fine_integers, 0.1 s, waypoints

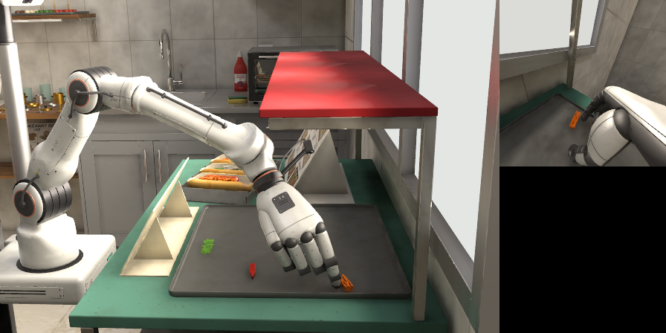R 778 -336 28, 39 11 -91, 28 -96 0, 39, tips 21 25 177, 21 108 178, 9 62 105, -14 57 93, -30 55 85. Base. Camera 720 -1406 540, -8 96 -27, 100 8 -2
77835,-33579,2798,-29890,-4353,-6354,3890,2137,2468,17671,2135,10793,17803,917,6182,10518,-1366,5716,9347,-3007,5507,8489,0,0,0

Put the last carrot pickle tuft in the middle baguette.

78587,-32920,2798,-29534,-5553,-6251,3926,2102,2450,17667,2125,10655,17802,914,6194,10472,-1373,5719,9344,-2975,5507,8501,8,-19,-4
